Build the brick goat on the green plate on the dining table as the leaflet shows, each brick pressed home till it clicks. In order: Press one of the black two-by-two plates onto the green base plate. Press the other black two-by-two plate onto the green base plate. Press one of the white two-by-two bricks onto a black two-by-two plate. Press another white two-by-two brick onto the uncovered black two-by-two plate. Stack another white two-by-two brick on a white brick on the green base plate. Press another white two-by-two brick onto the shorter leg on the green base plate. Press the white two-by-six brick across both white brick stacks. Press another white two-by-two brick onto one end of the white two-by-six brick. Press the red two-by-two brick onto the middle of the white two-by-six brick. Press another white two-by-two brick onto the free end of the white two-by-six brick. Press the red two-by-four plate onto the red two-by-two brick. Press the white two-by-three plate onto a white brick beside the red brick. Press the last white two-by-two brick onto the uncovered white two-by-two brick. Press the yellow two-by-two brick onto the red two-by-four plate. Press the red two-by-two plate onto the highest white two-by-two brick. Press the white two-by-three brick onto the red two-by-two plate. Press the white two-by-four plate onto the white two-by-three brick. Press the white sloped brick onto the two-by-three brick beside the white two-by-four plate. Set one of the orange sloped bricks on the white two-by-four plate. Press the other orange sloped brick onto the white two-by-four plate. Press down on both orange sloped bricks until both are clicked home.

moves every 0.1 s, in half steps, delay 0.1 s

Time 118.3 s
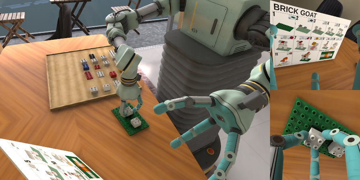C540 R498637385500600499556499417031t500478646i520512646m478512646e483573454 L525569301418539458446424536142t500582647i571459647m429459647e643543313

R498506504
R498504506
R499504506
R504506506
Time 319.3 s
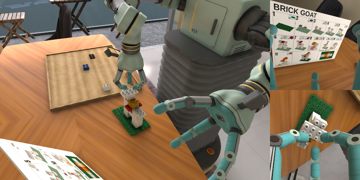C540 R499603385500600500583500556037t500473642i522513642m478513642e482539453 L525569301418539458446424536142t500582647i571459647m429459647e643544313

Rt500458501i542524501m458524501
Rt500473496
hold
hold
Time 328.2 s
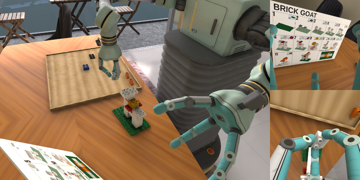C540 R479612414502600500598498522021t500493646i521511646m478513646e472545484 L525569301418539458446424536142t500582647i571459647m429459647e643544314

R519472476501416498500t500503499i490498496m510496496
R519472476500416500500
R519472476500416500500
R519472476500416500500
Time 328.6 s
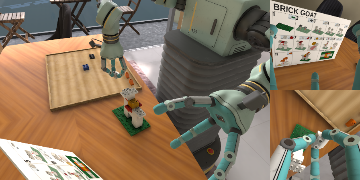C540 R482607409502600502578497563021t500493646i521512646m478513646e474540478 L525569301418539458446424536142t500582647i571459647m429459647e643544314

R520472474501416498500
R521472472501416498500
R522476470501416498500
R525482467500416500500
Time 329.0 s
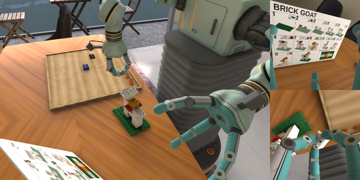C540 R485602405502600503541497591021t500493646i520512646m478512646e476534473 L525569301418539458446424536142t500582647i571459647m429459647e643544313

R527488463500416500500
R531492459502416501500i491497497m510498497
R532496455502416501500
R536498452500418500500
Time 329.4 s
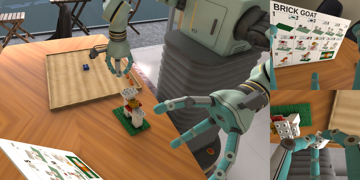C540 R489600399500600504495496600021t500493646i521512646m478512646e479531465 L525569301418539458446424536142t500582647i571459647m429459647e643544314

R536508450500426500500i490497496m510497496
R536520452500436500500
R526528465500456500500
R515532480t500502499
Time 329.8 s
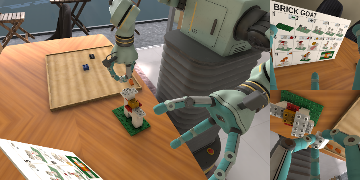C540 R494600390498600505455495589021t500493646i521512646m478513646e483530456 L525569301418539458446424536142t500582647i571459647m429459647e643544313

R507524494
hold
hold
hold
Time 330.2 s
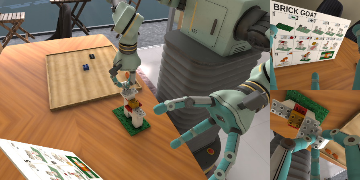C540 R496604388498600504445495584022t500493646i521512646m478513646e484532453 L525569301418539458446424536142t500582647i571459647m429459647e643544313

hold
R501504503498502499500
R503506503496504498500
R503512503
R503514503
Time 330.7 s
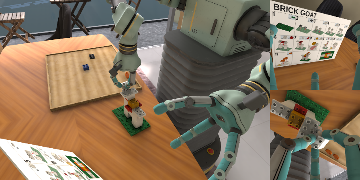C540 R496604388498600504446496584022t500493646i521512646m478513646e484532454 L525569301418539458446424536142t500582647i571459647m429459647e643544313

R503514503
R501512503
R502508501
R503506499i490498497
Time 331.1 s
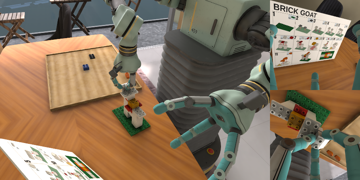C540 R496606388499600503447497585022t500493646i521512646m478513646e483534454 L525569301418539458446424536142t500582647i571459647m429459647e643544313

R504506502
R505506504
Ri490497496
R503506503
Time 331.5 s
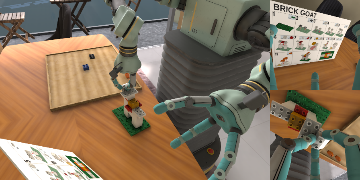C540 R497607387499600503447497585021t500494645i521512647m478513646e483534453 L525569301418539458446424536142t500582647i571459647m429459647e643544313

R501504503
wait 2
R501500503
R501498503
R501496503
